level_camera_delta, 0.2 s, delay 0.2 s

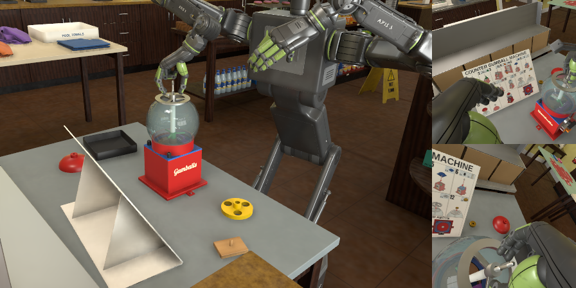R -120 384 1198, 1 100 0, -100 1 4, 36, tips 15 22 124, 24 72 125, 6 73 125, -10 40 66, -22 39 60. L 155 233 1015, -23 86 45, 89 0 46, 96, tips 15 12 123, 21 -106 124, 4 -106 125, -13 -107 122, -28 -104 102. Base. Camera 722, 2 43 90, 100 -5 0

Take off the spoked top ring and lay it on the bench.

R501512500500500500501t500499500i500500500m500500500r500500500l500500500 L500500500 B500500500
